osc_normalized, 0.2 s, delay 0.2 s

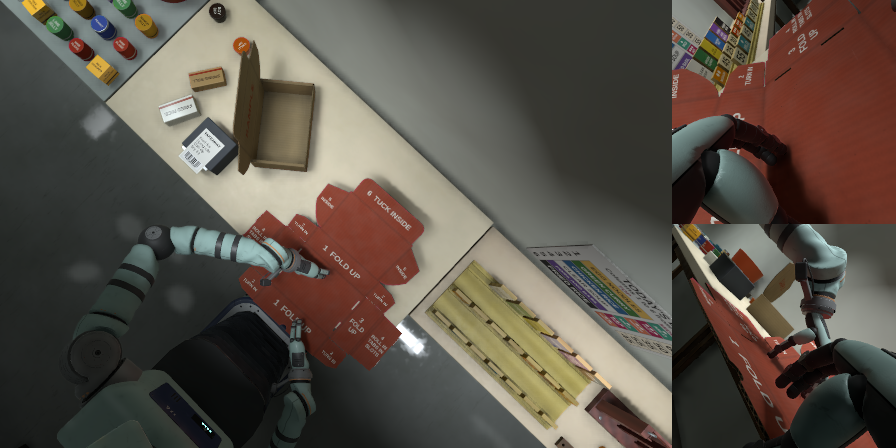R 350 -56 796, 37 38 -85, 59 60 53, 52, tips 14 7 104, 18 70 106, 3 71 105. L 503 43 793, 1 -1 -100, -45 89 -1, 76, tips 12 5 104, 18 -84 105, 3 -82 104. Base. Camera 589 11 2084, 5 6 -100, 70 -71 0

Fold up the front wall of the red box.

[0.159, 0.007, 0.144, -0.092, 0.088, -0.001, 0.03, -0.005, 0.006, -0.001, 0.000, 0.000, 0.000, 0.000, 0.000, 0.000, 0.000, 0.000, 0.000, 0.000, 0.000, 0.000, -0.89, 0.000, 0.000, 0.000, 0.000, 0.000, 0.000, -0.002, -0.006, 0.004, 0.000, 0.000, 0.000]
